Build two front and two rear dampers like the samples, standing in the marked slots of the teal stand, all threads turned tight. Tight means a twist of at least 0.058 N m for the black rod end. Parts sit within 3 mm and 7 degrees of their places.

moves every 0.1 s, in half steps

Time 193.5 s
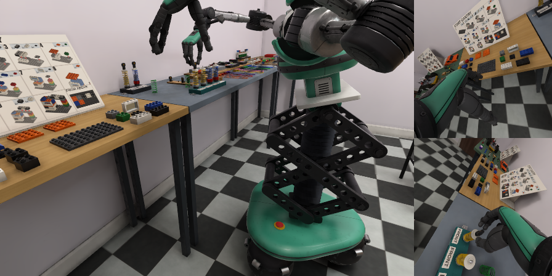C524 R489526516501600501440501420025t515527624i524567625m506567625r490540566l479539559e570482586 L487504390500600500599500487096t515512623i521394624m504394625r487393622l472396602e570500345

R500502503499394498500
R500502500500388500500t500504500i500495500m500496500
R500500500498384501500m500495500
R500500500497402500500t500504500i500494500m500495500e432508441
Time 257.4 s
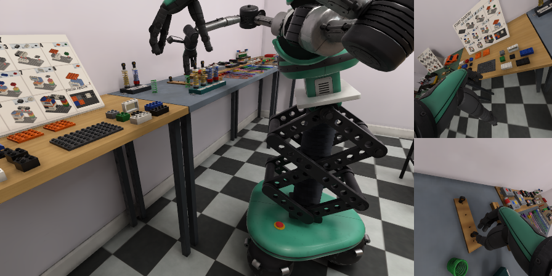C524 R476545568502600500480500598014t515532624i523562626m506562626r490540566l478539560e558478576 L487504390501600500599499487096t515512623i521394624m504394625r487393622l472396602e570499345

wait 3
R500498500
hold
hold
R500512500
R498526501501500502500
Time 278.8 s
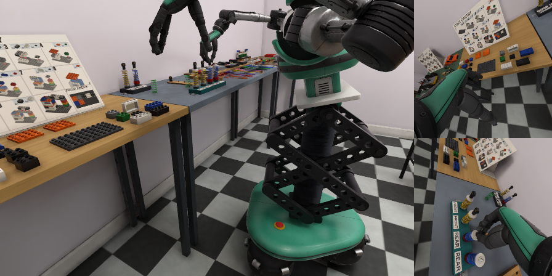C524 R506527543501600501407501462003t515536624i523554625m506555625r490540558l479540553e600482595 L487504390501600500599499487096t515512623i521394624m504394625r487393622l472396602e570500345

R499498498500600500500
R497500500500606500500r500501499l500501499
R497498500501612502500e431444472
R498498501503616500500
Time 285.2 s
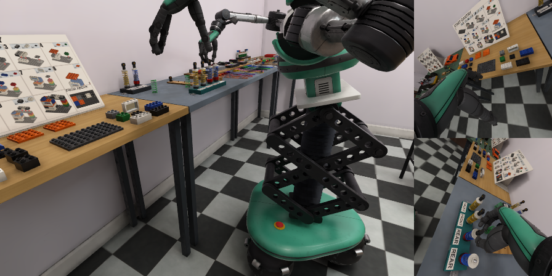C524 R506527543501600501430502429025t515527624i524567626m506566625r490540565l478540559e598483595 L487504390501600500599499487096t515512623i521394624m504394625r487393622l472396602e570499345

R500500500497388500500
R500500500497386500500l501499500e420500483
R498498501498384501500t500504501i500494500m500495500
R498500501500384500500e402492464
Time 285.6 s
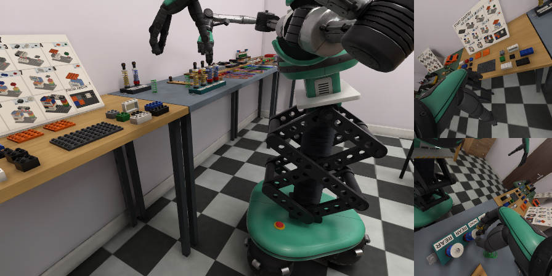C524 R505527544500600500504500400021t515528624i524564626m506564625r490540566l479539559e583483592 L487504390501600500599499487096t515512623i521394624m504394625r487393622l472396602e570500345

R500500500500408500500t500504500i500494500m500495500
R502500499500452500500t500506500i500494500m500495500
Ri500494500m500495500
R501498502502500499500t500505500i500493500m500495500
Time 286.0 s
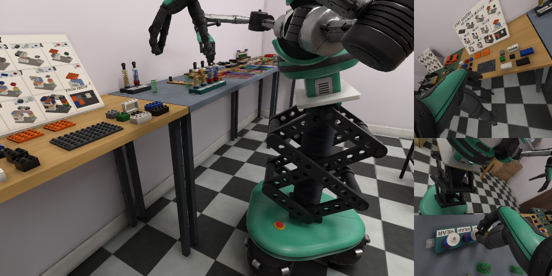C524 R506527544500600500535500406008t515534625i524557626m506558625r490540566l479539559e573483588 L487504390501600500599499487096t515512623i521394624m504394625r487393622l472396602e570499345

Rt500505500i500493500m500495500
R500500500t500501499i500499499m500495500
R500500500500508500500m500495500
R500502500500546500500t500508498i498494498m500498499
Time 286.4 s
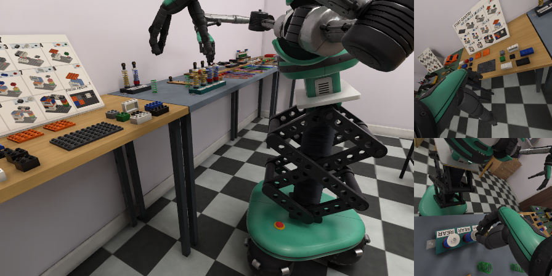C524 R506526544501600500533500406006t515533625i524555626m506554626r490540566l479539559e573483588 L487504390501600500599499487096t515512623i521394624m504394625r487393622l472396602e570499345

R500500500500588500500t501515496i498491498m500498498r500500497l500501498e574500532
R503500500500612500500t502520494i498489497m500496496l500500497
R503500500501616502500t503518494m499493496
R502500499501612502500m499491496r500500497l501500498e586502518
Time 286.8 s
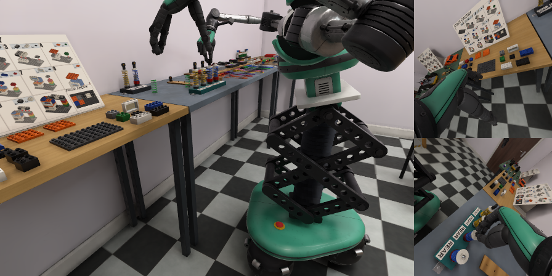C524 R506527544501600501454502411003t514536625i525552626m506556625r491540563l479539557e589483594 L487504390501600500599499487096t515512623i521394624m504394625r487393622l472396602e570499345

R499500498498608501500l501501498
R499500498498604501500m500492496r499500497l501501498
R499500498500602503500r499500497l500500498
R499500498501602502500e506478495
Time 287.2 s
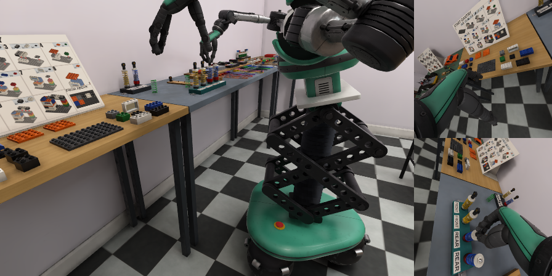C524 R505527543501600500406501466003t514536625i525552626m507555625r490540559l479540554e600483595 L487504390501600500599499487096t515512623i521394624m504394625r487393622l472396602e570499345

R499500498500602500500t504517494r500501497l500500498
R499500498500602500500
R499500498500608500500
R498500501503614500500r500501499l500501499e415440464
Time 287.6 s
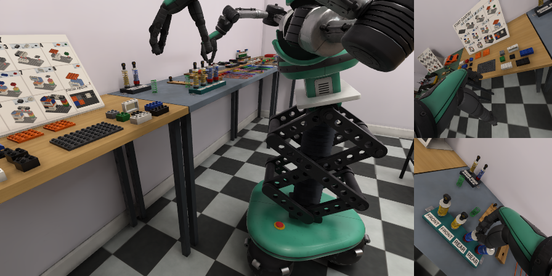C524 R505527543501600499408501540003t514536625i525552626m507555625r490541557l479540552e593476593 L487504390501600500599499487096t515512623i521394624m504394625r487393622l472396602e570500345

R498500501503616500500
R498500501502616499500t503511497i498494498m499495498e401444442
R500500500500616497500t501503499i499499499m500499499l500499500
R500500500502604499500t500499500i500501500m500501500r500499500
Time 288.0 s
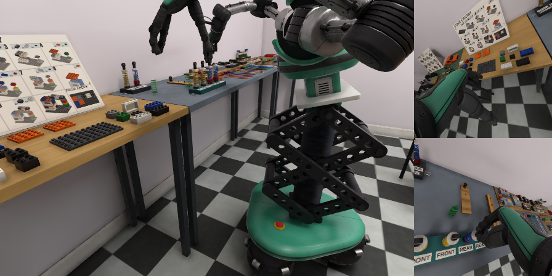C524 R505527544500600500467500594005t514535625i525553626m507556626r490542557l478540552e574465582 L487504390501600500599500487096t515512623i521394624m504394625r487393622l472396602e570499345

R500500500502562499500t500499500i500501500m500501500l500499501
R500500500500508497500t500498500i500502500m500502500e492496493
R502500499500450497500t500498500i500503500m500502500
R503500498500408500500t501494500i500509500m500506500r500500502l501500502e569518548
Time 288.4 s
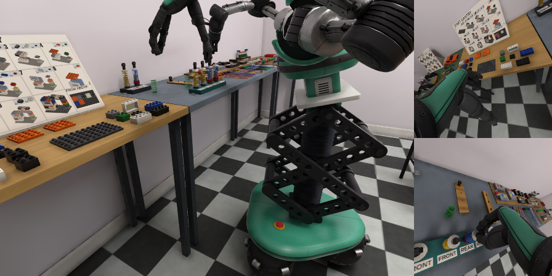C524 R505527543501600500461500592010t514533625i525556626m507559626r490541557l478540552e571465580 L487504390501600500599499487096t515512623i521394624m504394625r487393622l472396602e570499345

R504498499500390500500t501492500i500512500m500509500r500499504l501500503
R503498500500386500500t501495500e598544556
R502500499500386500500i499505500r500500506
R502500499500386500500m499501500l500500502
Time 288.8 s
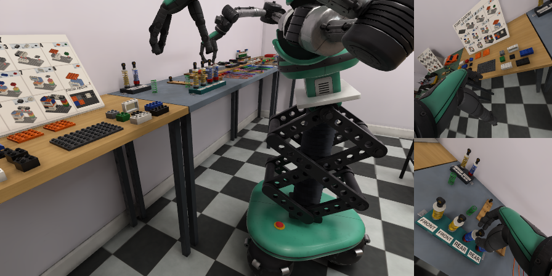C524 R505527543501600501406501534025t515527625i524567626m507567626r490540563l479540555e590473591 L487504390501600500599499487096t515512623i521394624m504394625r487393622l472396602e570499345

R503500500500390500500
R501498502497394500500r500500502l500500502e552538516
R501498502497398500500l500500502
R500498503497400500500
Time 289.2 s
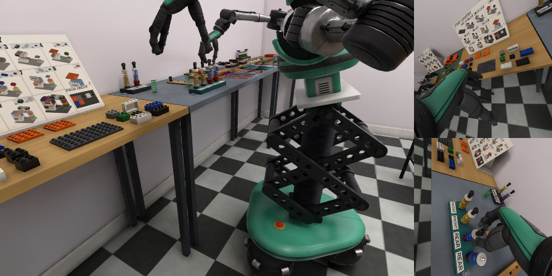C524 R506527543502600501405502469025t515526625i524567626m506567626r490540565l478539558e600482595 L487504390501600500599499487096t515512623i521394624m504394625r487393622l472396602e570499345

R498500501497400500500l500500502
R498500501497398500500
R500500500497394500500
R501498502498390501500
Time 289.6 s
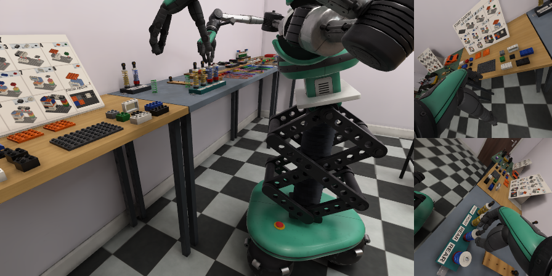C524 R506527543501600501459501409025t515527625i524567626m506567626r490540566l478539560e592484594 L487504390501600500599500487096t515512623i521394624m504394625r487393622l472396602e570499345

R501498502498388501500t500507500i500493500m500494500
R498500501500386500500
R498500501499410498500t500507499i500492499m500494499e420494468
R500500500499454498500t500506499i500492499m500494499
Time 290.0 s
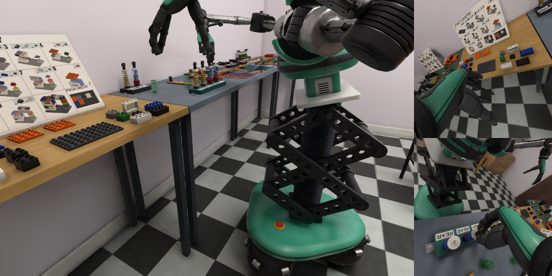C524 R505527544501600499527499404011t515534624i524559626m506560625r490540566l478539560e575484589 L487504390501600500599499487096t515512623i521394624m504394625r487393622l472396602e570499345

Rt500505500i500493500m500495500
Ri500495500m500496500
Rt500499500i500500499m500495500
Rt500505498i499497498m500499499
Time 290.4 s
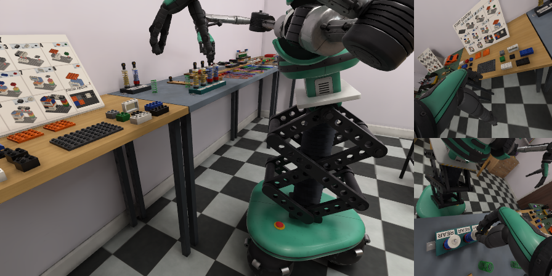C524 R506527544501600499529499404006t515535625i524555626m506556626r490540566l478539560e574484588 L487504390500600500599500487096t515512623i521394624m504394625r487393622l472396602e570499345

R499500498503508500500t501511496i499494498m500497498r500501498l501500498
R500500500503546500500t502517494i498492498m500496497r500500497
R500500500501586502500m500494497l501500497
R503500500500608500500r500500497e593504533
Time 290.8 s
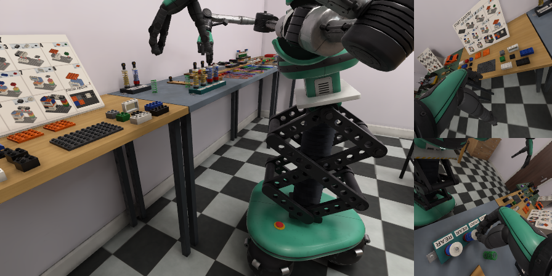C524 R505527543501600501489501401004t515537624i523554626m507557625r491540563l479539557e581484591 L487504390501600500599499487096t515512623i521394624m504394625r487393622l472396602e570499345

R503500500498614501500r500500497l501500498
R499500498500612503500l500500498
R499500498501610502500r500500497l500500498e567498509
R500500497500606500500
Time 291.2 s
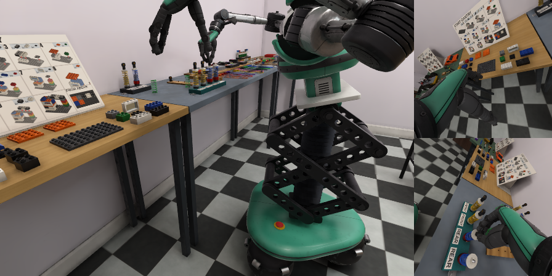C524 R506527543502600501421502439003t515537624i523554626m507556625r491540560l479540554e597485595 L487504390501600500599499487096t515512623i521394624m504394625r487393622l472396602e570500345

R500500497500602503500r499501497l500501498
R499500498500600503500e502482496
R497500500500602500500
R497500500500606500500m499493497r500501499l500501498
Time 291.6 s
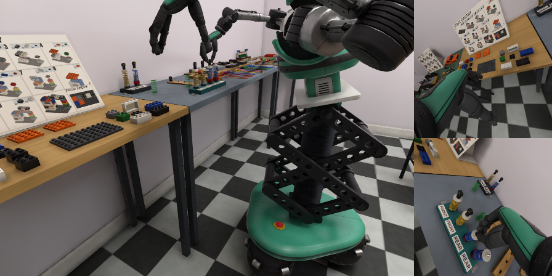C524 R505527543501600500400501507003t514537624i523554626m507556625r490541558l478541553e598481595 L487504390501600500599499487096t515512623i521394624m504394625r487393622l472396602e570499345

R497500500501610502500e429452476
R498500501503612500500
R498500501502614499500t503515495r500501499e399444449
R500500500502616499500t502508497i499496498m500496498
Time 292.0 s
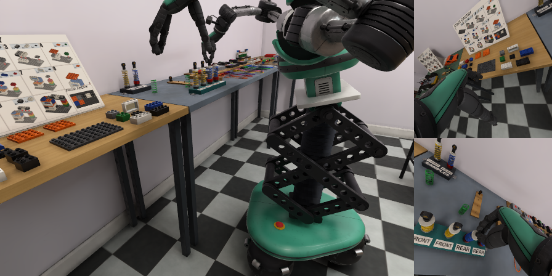C524 R505527544500600500436500577003t515537624i523554626m506556625r490542556l478541551e582471588 L487504390501600500599499487096t515512623i521394624m504394625r487393622l472396602e570499345

R500500500502616499500t500501500i500499500m500499500r500499500e405456434
R499500498500594497500t500499500i500501500m500501500r500499501e429454436
R500498500500550497500t500499500i500502500m500502500
R503500500500494497500t500499500i500503500m500503500
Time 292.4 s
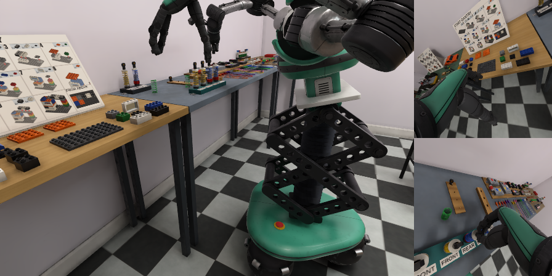C524 R505527544501600500483500599008t514534624i523555626m506558625r490541557l478541551e568463578 L487504390501600500599499487096t515512623i521394624m504394625r487393622l472396602e570499345

R503500500499438498500t500498500i500503500m500503500
R502500499500400500500t501492500i500510500m500508500r500500502l500500502
R503498498500386500500t501493500i500510500r500499504l500499503
R503498498500384500500l501498506
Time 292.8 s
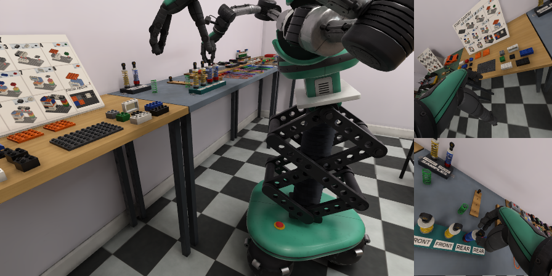C524 R505527543501600500424501565023t515528624i523565626m506566625r490540560l478541553e581469587 L487504390501600500599499487096t515512623i521394624m504394625r487393622l472396602e570499345

R503500500500384500500r500499506e599558548
R501500502500386500500l500500503
R501498502498392501500r500501503l500500502
R501498502498396501500r500500502l500500502
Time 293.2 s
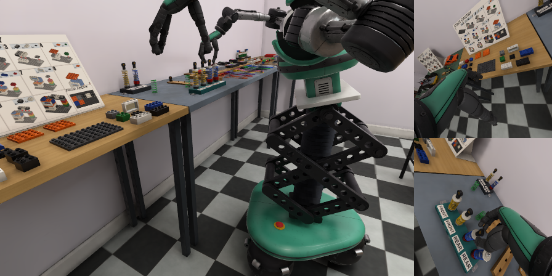C524 R506527543502600501400502491025t515527624i523567626m506567625r490540565l478540558e598480594 L487504390501600500599499487096t515512623i521394624m504394625r487393622l472396602e570500345

R501500502498398501500r500500501e519522506
R500498500497398500500
R500498500497398500500
R500500500497396500500
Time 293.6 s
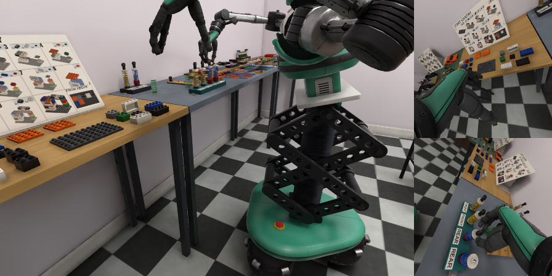C524 R506527543501600501432502426025t515527624i523567626m506567625r490540566l479539559e598483595 L487504390501600500599499487096t515512623i521394624m504394625r487393622l472396602e570499345

R498500501497392500500
R498500501497388500500i500498500
R500500500498386501500t500505500i500494500m500495500e409494473
R500500500500384500500
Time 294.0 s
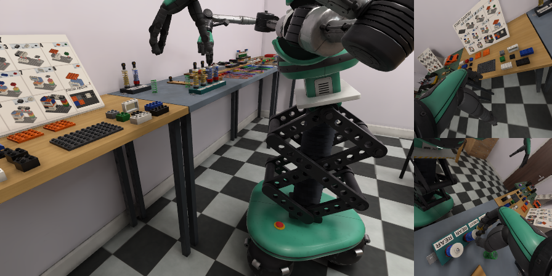C524 R506527544500600500506500400020t515529624i524563626m506564625r490540566l479539559e582484592 L487504390501600500599499487096t515512623i521394624m504394625r487393622l472396602e570499345

R500498500500412500500t500505500i500494500m500495500
R500498500499458498500t500504500i500494500m500495500
R501498502502490499500t500504500i500494500m500495500
Rt500504500i500493499m500495500
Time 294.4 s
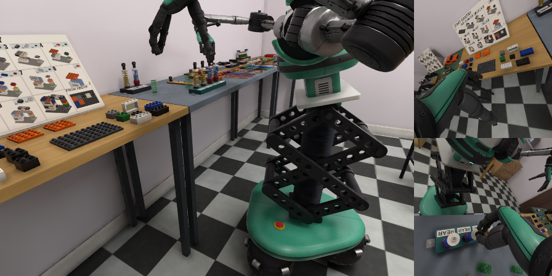C524 R506527544501600500535500406008t515534624i524556626m506558625r490540566l479539559e572484588 L487504390501600500599499487096t515512623i521394624m504394625r487393622l472396602e570500345

Rt500504500i500493499m500495500
R500500500500500500500t499500500i500498500m500495500
Rt500502499i500498499m500499499
Rt501509497i499496498m499498498
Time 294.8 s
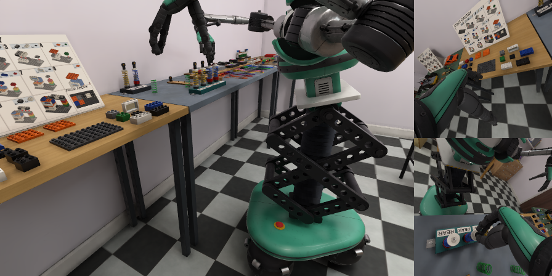C524 R506527544501600500535500406006t515534625i524554626m507555625r490540566l479539559e572484588 L487504390501600500599499487096t515512623i521394624m504394625r487393622l472396602e570499345

Rt502515495i498494497m499496497r500500497l500500497
R500500500500530500500t502517494i498493497m499494497l501500497
R500500500500574500500t502516495i498492497r500500497e563496527
R503500500501604502500t502515495m500493497r500500497l501501498
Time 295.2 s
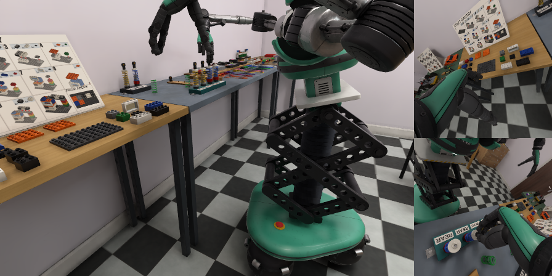C524 R505527544501600500502500400003t515536624i524554625m506555625r490540562l479540556e578484590 L487504390501600500599499487096t515512623i521394624m504394625r487393622l472396602e570499345

R503500500501614502500l500500498
R502500499500614500500r500500497l500500498
R499500498498610501500r500500497l500500498e576500510
R499500498500606503500
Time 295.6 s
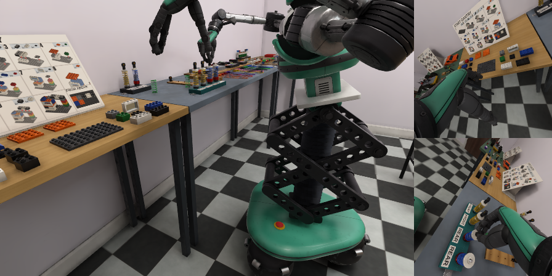C524 R506527543501600500429501429003t515536624i524553625m506555625r491540559l479540554e595484595 L487504390501600500599499487096t515512623i521394624m504394625r487393622l472396602e570499345

R500500497501604502500r500501498l500501498
R499500498500602500500
R499500498500600500500e495480496
R499500498501602502500r499501499l500501499
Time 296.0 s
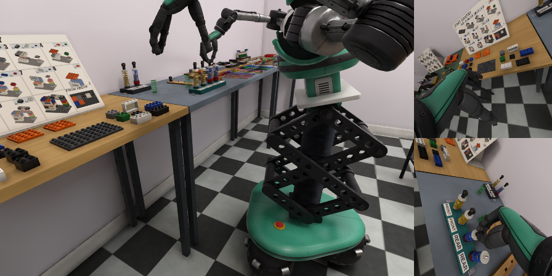C524 R506527543501600500400501494003t515536624i524553625m506555625r491541558l479541552e599482595 L487504390501600500599499487096t515512623i521394624m504394625r487393622l472396602e570499345

R497500500501606502500e448452481
R497500500500612500500
R498500501502616499500r500501499
R498500501502618499500t502513496i498493497m499494497e399448449
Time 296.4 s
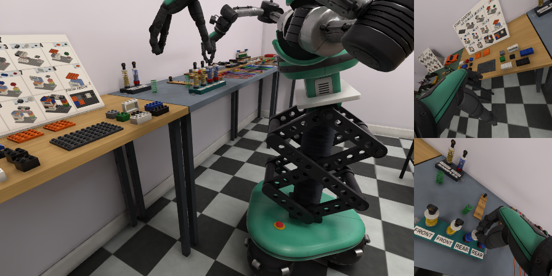C524 R505527543501600499420501560003t515536624i524553625m506555625r490541557l478542551e586472590 L487504390500600500599500487096t515512623i521394624m504394625r487393622l472396602e570500345

R498500501502616499500t501505499i499497499m500498499
R500500500502614499500t500499500i500501500m500501500r500499501e409458433
R499500498503580498500t500499500
R499498498503532498500t500499500i500502500m500502500e474476469
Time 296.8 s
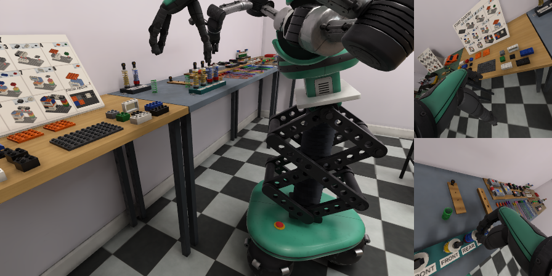C524 R504527543500600500484500599007t514534624i524554625m506557625r490541557l478542551e569464578 L487504390501600500599499487096t515512623i521394624m504394625r487393622l472396602e570499345

R499500498500470497500t500498500i500503500m500502500
R502500499499420498500t501496500i500506500m500505500l500500501
R503500498499392498500t501492500i500511500m500509500r500500503l500500503
R503498498500384500500t501495500l500499503
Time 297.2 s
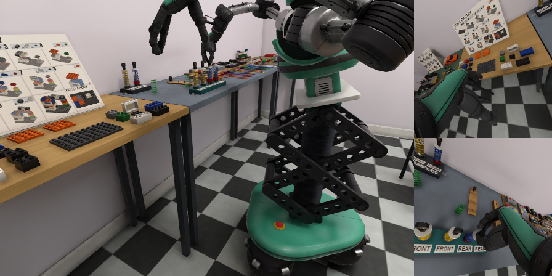C524 R505527543501600500433501574020t515528624i524563625m506564625r490541559l478542553e577467584 L487504390501600500599499487096t515512623i521394624m504394625r487393622l472396602e570499345

R504498499500384500500t500497500l501498505e599554555
R504500499500384500500r500499505l500499503
R504500499498388501500
R504500499498394501500r500500504l500500502
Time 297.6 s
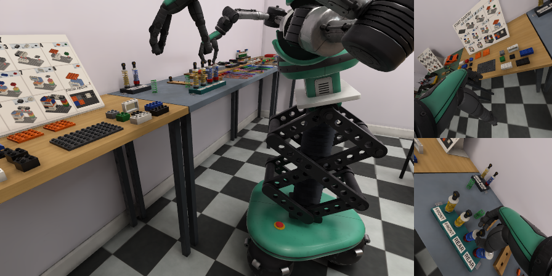C524 R505527542502600501400502502025t515527624i524566625m507567625r490540564l478540557e596478594 L487504390501600500599499487096t515512623i521394624m504394625r487393622l472396602e570499345

R504498502498398501500r500500502e537528509
R502498503497400500500r500500502
R501498502497400500500r500500501
R501500502497398500500l500499501
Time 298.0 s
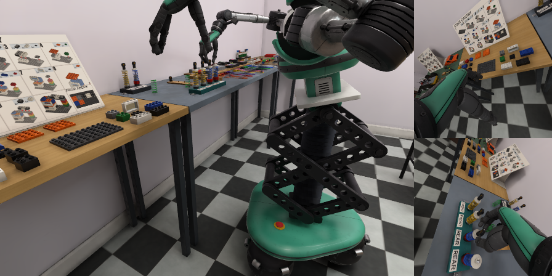C524 R506527543501600501424502435025t515527624i524567625m507567625r490540566l478540558e599483595 L487504390501600500599500487096t515512623i521394624m504394625r487393622l472396602e570499345

R500500503497396500500
R501498504497390500500
R501498502498386501500t500503500i500497500m500497500l501500501
R500500503498384501500t500505500i500495500m500495500e404494470
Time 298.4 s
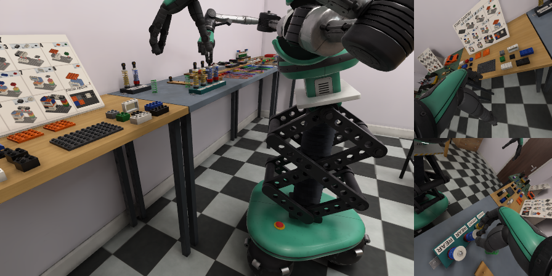C524 R506527543500600500493500400022t515528624i524565625m506566625r490540566l479539560e586484593 L487504390501600500599499487096t515512623i521394624m504394625r487393622l472396602e570499345

R500500503500392500500t500505500i500495500m500495500
R500498500500430500500t500505500i500495500m500495500
R500500500t500505500i500495500m500495500
R501500502502496499500t500505500i500495500m500495500
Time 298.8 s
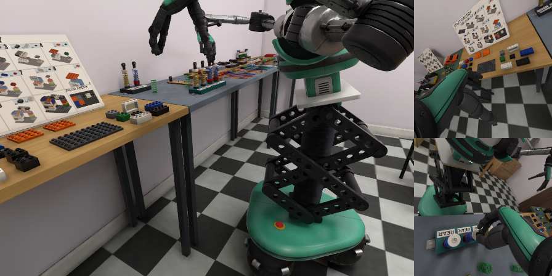C524 R506527544500600499533499406011t515534625i524559625m507560625r490540566l479539560e573483588 L487504390501600500599499487096t515512623i521394624m504394625r487393622l472396602e570499345

R501500502502500499500t500505500i500495500m500495500
Rt500505500i500495500m500495500
Rt500500499i500494500m500500499
Rt500505498i499498499m500498498l500500499
